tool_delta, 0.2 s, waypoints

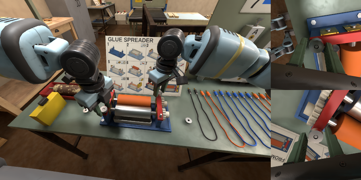R 107 319 298, 1 100 1, -81 1 -58, 35. L -123 320 209, 0 100 0, 47 0 88, 35. Base. Head 6 46. Camera 427, 0 72 70, 100 0 0

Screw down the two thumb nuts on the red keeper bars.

R500500500500499489500 L500500500500500488500
